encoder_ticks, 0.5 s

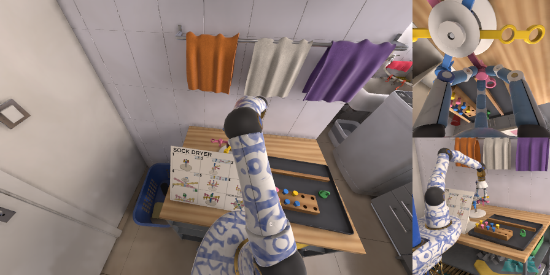R joints -31 50 -45 83 36 62 38, 593 23 151, -1 -3 -100, 52 -85 2, 19, tips 0 -17 146, 15 9 146, -15 9 146. Torso joints 594. Base. Camera 18 165 797, 66 11 -74, 17 -99 0
1699,2621,1540,2997,2456,2753,2479,19,0,-17,146,15,9,146,-15,9,146,594,0,0,2048

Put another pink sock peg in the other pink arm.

1697,2624,1535,3000,2468,2751,2470,25,0,-20,145,17,10,145,-19,10,146,594,0,0,2048
